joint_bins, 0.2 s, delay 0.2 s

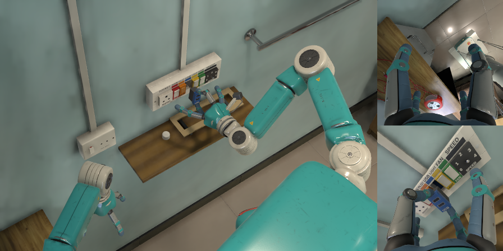R joints 81 60 -105 129 -8 -96 -56, 528 -265 199, 98 -19 -11, -9 9 -99, 39, tips 0 -25 122, 75 0 122, 0 27 122, -75 0 122. L joints 78 47 -73 95 -93 86 -27, 477 175 109, 0 0 -100, 0 -100 0, 126, tips 0 73 123, 73 0 123, 0 -73 123, -73 0 123. Torso joints 506. Base. Camera -76 517 1431, 37 -45 -81, -73 -68 5

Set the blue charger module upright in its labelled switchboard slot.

126 127 126 126 125 128 128 49 128 128 128 128 128 128 128 128 128 128 128 128 127 127 126 128 127 126 128 255 128 128 128 128 128 128 128 128 128 128 128 128 132 128 128 128
